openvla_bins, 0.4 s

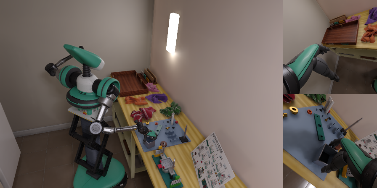R 69 385 1605, -4 85 52, 87 -23 44, 86, tips 15 -4 125, 24 97 126, 6 97 126, -10 40 66, -21 39 59. L -501 -287 1971, -4 86 52, -50 43 -75, 96, tips 15 12 123, 21 -106 124, 4 -106 125, -13 -107 122, -28 -104 102. Base. Camera 2044, 4 -85 -52

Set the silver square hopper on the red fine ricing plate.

128 128 128 128 128 128 198 128 132 128 128 124 128 128 124 128 128 128 128 128 128 128 128 128 128 128 128 128 255 128 128 128 128 128 128 128 128 128 128 128 128 128 128 128 128 128 128
